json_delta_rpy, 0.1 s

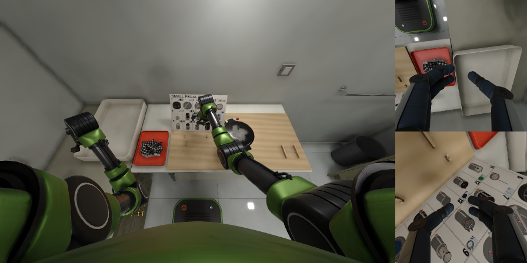R 678 10 991, 29 47 -83, 45 70 55, 26, tips 0 -22 146, 12 21 147, -12 21 146. L 402 501 1154, 5 6 -100, 20 98 7, 25, tips 0 21 146, 12 -20 147, -12 -20 147. Base. Head 0 58. Camera 104 2 1762, 53 0 -85, 0 -100 0

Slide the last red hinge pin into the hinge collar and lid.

{"right": {"position": {"x": -6.7, "y": -20.8, "z": -6.6}, "rotation": {"roll": -4.7, "pitch": 2.6, "yaw": 3.8}, "grip": 0.20}}
